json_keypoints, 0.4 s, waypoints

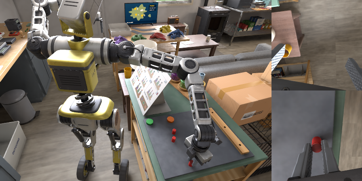R -261 -567 825, 0 0 -100, -85 -53 0, 18. L 477 86 1156, 0 0 -100, 0 100 0, 110. Base. Camera -659 -343 1530, 78 8 -62, 11 -99 1
{"right": {"points": [-260.8, -566.4, 944.9, -244.5, -556.8, 824.9, -276.6, -576.8, 824.9]}, "left": {"points": [477.4, 86.0, 1275.5, 477.5, 151.0, 1155.5, 477.5, 21.0, 1155.5]}, "base": [0.0, 0.0, 0.000]}

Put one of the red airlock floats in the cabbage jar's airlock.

{"right": {"points": [-117.5, -568.6, 1007.8, -108.8, -563.7, 887.8, -126.1, -574.4, 887.8]}}
